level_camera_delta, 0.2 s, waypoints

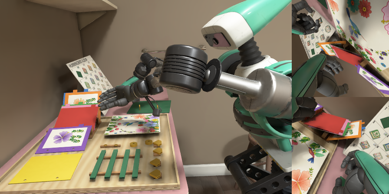R -100 323 1099, 1 100 2, -100 1 9, 16, tips 17 25 106, 17 69 108, 6 43 74, -10 40 66, -21 39 60. L -182 270 892, -92 25 -29, 23 -22 -95, 36, tips 15 -22 124, 21 -72 125, 4 -72 125, -12 -73 122, -27 -75 109. Base. Camera 385, -2 26 97, 100 7 0

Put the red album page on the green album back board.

R470460480510499501501t500500500i500500499m500500500r500500500l500500500 L510500520486512506501t500500500i500500500m500500500r500499500l500500500 B500500500
